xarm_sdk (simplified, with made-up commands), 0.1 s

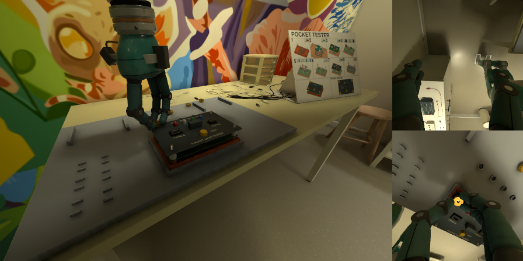R 442 -107 76, 3 -3 -100, 65 -76 4, 9, tips 0 -15 145, 12 11 147, -12 12 146. L 338 506 386, 0 0 -100, 0 -100 0, 126, tips 0 75 145, 12 -74 147, -12 -74 147. Base. Head -31 31. Camera 175 -47 206, 73 -44 -51, -52 -86 0
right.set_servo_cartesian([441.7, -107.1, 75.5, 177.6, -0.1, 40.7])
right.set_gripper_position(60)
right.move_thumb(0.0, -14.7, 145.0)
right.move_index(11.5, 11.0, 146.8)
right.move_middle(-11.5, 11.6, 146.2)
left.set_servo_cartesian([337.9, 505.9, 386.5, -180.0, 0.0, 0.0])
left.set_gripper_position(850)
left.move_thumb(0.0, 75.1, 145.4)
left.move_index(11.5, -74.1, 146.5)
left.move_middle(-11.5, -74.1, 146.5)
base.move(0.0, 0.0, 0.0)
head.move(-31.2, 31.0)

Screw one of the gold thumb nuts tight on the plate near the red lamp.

right.set_servo_cartesian([442.6, -106.2, 75.3, 177.7, -0.3, 11.2])
right.set_gripper_position(0)
right.move_thumb(0.0, -5.7, 141.2)
right.move_index(11.5, 2.9, 143.5)
right.move_middle(-11.5, 4.5, 143.3)
left.set_servo_cartesian([337.7, 506.2, 386.3, -180.0, 0.0, 0.0])
head.move(-31.0, 30.9)
